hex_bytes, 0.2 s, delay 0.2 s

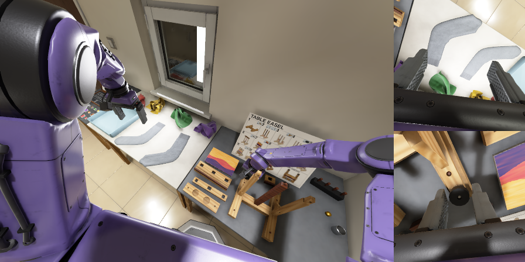R 280 722 277, -1 100 0, -70 0 72, 39. L -267 384 395, 0 100 0, -97 0 23, 94. Base. Camera 789, 0 77 64, 100 0 0

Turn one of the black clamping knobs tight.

8077F98037FD7FDABCFF4800800800800800800000800800800
